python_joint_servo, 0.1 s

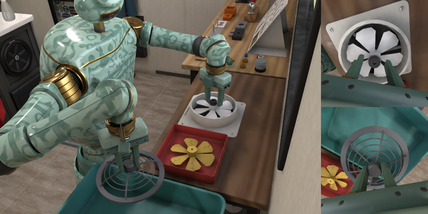R joints 122 80 -86 119 -128 137 -147, 407 -383 152, 1 0 -100, -69 -73 0, 31. L joints 87 19 -60 96 140 -152 -164, 515 78 71, -1 -1 -100, 88 -47 0, 50. Torso joints 220. Base. Camera 725 -830 714, -35 73 -58, 92 38 -7
right.servo_j([2.132, 1.388, -1.502, 2.078, -2.236, 2.396, -2.560])
right.gripper.move(0.031)
left.servo_j([1.513, 0.331, -1.048, 1.682, 2.439, -2.657, -2.860])
left.gripper.move(0.050)
torso.move(0.220)
base.move(0.000, 0.000, 0.000)

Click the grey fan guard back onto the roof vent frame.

right.servo_j([2.082, 1.256, -1.455, 2.107, -2.163, 2.328, -2.427])
right.gripper.move(0.000)
left.servo_j([1.599, 0.365, -1.078, 1.687, 2.517, -2.638, -2.840])
